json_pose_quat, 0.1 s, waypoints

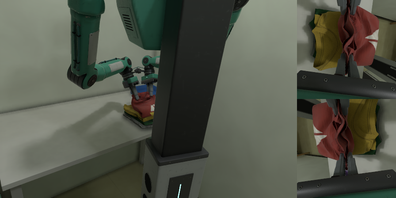R 494 -143 132, -50 7 -87, 81 38 -44, 7. L 454 -41 132, -36 -32 -88, -88 -18 43, 7. Base. Camera -621 319 603, 85 -35 -38, -34 -94 9
{"right": {"position": [0.494, -0.143, 0.132], "rotation": [0.232, -0.543, -0.799, 0.117], "gripper": 0.007}, "left": {"position": [0.454, -0.041, 0.132], "rotation": [0.242, 0.768, -0.591, -0.048], "gripper": 0.007}, "base": [0.000, 0.000, 0.000]}

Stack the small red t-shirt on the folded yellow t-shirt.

{"right": {"position": [0.502, -0.140, 0.109], "rotation": [0.238, -0.542, -0.796, 0.127]}, "left": {"position": [0.461, -0.039, 0.111], "rotation": [0.252, 0.766, -0.588, -0.055]}}
